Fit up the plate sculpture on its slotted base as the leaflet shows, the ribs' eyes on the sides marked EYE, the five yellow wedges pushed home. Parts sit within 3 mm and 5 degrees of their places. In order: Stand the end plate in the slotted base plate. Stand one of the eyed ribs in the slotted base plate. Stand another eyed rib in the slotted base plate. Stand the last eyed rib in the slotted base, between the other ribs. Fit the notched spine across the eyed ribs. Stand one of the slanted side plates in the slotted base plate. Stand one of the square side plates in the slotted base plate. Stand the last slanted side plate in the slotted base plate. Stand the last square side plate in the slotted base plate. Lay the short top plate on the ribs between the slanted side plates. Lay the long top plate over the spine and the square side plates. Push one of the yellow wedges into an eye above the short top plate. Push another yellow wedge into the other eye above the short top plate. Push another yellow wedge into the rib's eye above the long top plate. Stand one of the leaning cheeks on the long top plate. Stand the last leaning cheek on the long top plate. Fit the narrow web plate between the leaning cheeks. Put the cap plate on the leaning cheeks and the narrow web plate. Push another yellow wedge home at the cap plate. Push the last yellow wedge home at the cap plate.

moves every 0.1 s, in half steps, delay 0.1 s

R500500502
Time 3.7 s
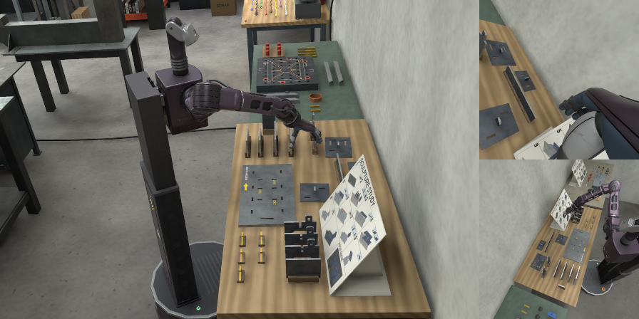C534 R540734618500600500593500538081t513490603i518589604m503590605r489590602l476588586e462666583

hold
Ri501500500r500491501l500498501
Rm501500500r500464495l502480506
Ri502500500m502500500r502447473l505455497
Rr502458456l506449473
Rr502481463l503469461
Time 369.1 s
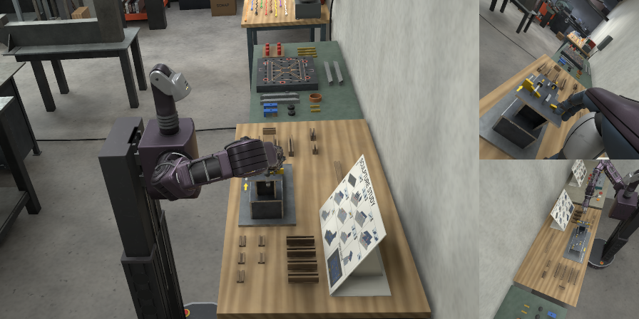C534 R506743581497599512511489599062t513502605i520577605m505576606r491533555l482533550e492668498

done
